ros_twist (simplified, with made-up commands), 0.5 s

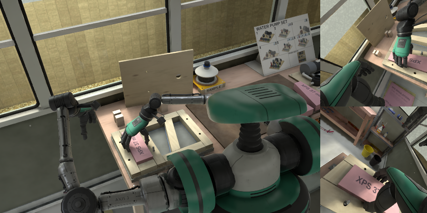R 463 262 57, -1 0 -100, -6 100 1, 68, tips 16 6 124, 21 89 125, 4 90 125, -13 90 122, -27 86 109. L 463 440 223, -3 1 -100, -89 45 4, 80, tips 15 1 125, 21 -94 125, 4 -94 126, -13 -95 121, -28 -95 107. Base. Camera -435 434 950, 76 -24 -60, -34 -94 -6

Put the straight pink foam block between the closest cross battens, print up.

right_twist: {linear: {x: 0.000, y: 0.000, z: 0.000}, angular: {x: 0.00, y: 0.00, z: 0.00}}
right_gripper: {position: 0.080}
right_thumb: {thumb_x: -0.001, thumb_y: -0.034, thumb_z: 0.001}
right_index: {index_x: 0.000, index_y: 0.023, index_z: 0.000}
right_middle: {middle_x: 0.000, middle_y: 0.021, middle_z: 0.000}
right_ring: {ring_x: 0.000, ring_y: 0.014, ring_z: 0.000}
right_little: {little_x: 0.000, little_y: 0.012, little_z: 0.000}
left_twist: {linear: {x: 0.000, y: 0.000, z: 0.000}, angular: {x: 0.00, y: 0.00, z: 0.00}}
left_gripper: {position: 0.080}
left_thumb: {thumb_x: 0.000, thumb_y: 0.000, thumb_z: 0.000}
left_index: {index_x: 0.000, index_y: 0.000, index_z: 0.000}
left_middle: {middle_x: 0.000, middle_y: 0.000, middle_z: 0.000}
left_ring: {ring_x: 0.000, ring_y: 0.000, ring_z: 0.000}
left_little: {little_x: 0.000, little_y: 0.000, little_z: 0.000}
cmd_vel: {linear: {x: 0.000, y: 0.000}, angular: {z: 0.000}}
